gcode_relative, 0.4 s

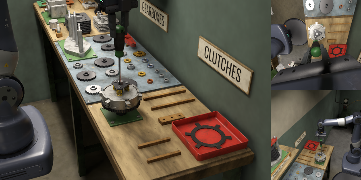R 433 83 318, -1 -1 -100, 97 23 -1, 31. Base. Camera 83 -880 715, 33 79 -51, 92 -39 0

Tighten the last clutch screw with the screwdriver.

G91 G1 X-4.2 Y0.1 Z0.2 A0.4 B0.1 C43.6 S21.3
